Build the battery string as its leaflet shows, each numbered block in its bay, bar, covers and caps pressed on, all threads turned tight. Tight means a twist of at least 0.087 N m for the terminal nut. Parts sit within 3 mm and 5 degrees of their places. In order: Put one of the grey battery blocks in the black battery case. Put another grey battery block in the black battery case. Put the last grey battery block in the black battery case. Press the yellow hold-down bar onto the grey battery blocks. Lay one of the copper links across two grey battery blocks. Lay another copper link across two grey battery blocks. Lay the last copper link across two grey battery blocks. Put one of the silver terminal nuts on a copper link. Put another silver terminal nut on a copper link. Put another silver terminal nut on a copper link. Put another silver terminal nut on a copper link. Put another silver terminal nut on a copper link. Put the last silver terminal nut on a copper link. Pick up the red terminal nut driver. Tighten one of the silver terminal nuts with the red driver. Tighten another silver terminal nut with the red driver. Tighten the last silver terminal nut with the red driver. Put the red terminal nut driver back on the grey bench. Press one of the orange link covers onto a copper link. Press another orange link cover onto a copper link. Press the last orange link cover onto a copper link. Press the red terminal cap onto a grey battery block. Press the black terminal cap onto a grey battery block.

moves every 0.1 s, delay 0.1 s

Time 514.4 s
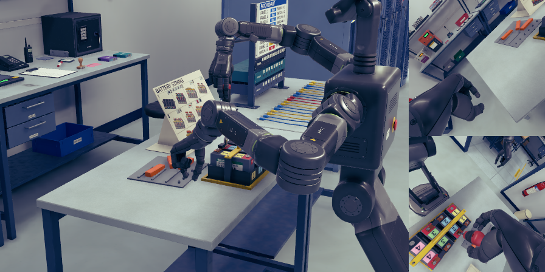C518 R521617741509595530471531409045t515517624i524576625m506577625r490540566l478539560e594575768 L491644609500600500581500441006t516468624i516438626m506457574r490460566l478461559e552606529

hold
hold
R500500501500506500500t500505500i500495500m500494500
R500500501500514500500t500511500i500489500m500488500
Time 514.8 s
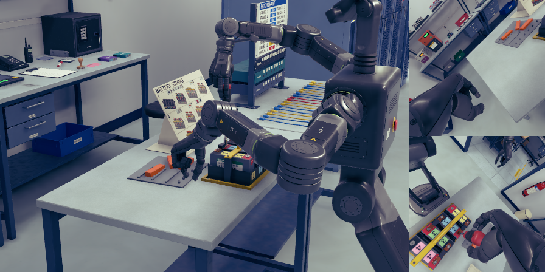C518 R521617741510595530471531410045t515517624i524576625m506577625r490540566l478539560e594575768 L491644609500600500581500441006t516468624i516438626m506457574r490460566l478461559e552606529

R500499502500530500500t500512500i500489500m500488500
R499499502500545501500t500511500i500490500m500494500e515490505
R499499503500553501500t502506499i499500500m500497498
R499500503499554500500t506520494i498495498m499490495r500500497l501500498e515483501
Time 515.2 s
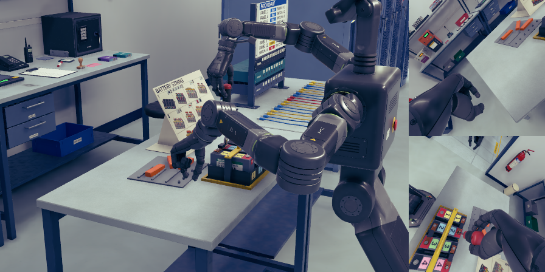C518 R521617741522595522431531434030t511523625i524566626m507569627r490540566l478539560e597573770 L491644609500600500581500441006t516468624i516438626m506457574r490460566l478461559e552606529

R499500504499554500500t509532488i497489495m499484492
R499500504500555500500t509529489i498487495m499484493r500500497l501500497
R500500504500556500500t514530488i497485495m499481492r500500497e506480492
R501500505500555500500t518529489l501500498e502478488
